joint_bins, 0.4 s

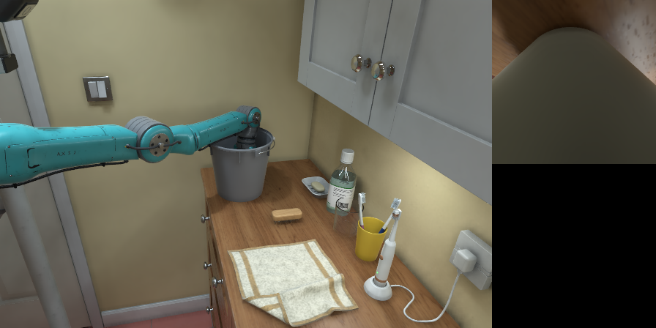R joints -35 71 20 -6 -104 -20, 952 427 893, -13 -22 -97, 82 -58 2, 77. Camera 725 -587 1493, 20 87 -45, 97 -22 2

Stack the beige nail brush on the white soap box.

128 121 155 127 111 126 204
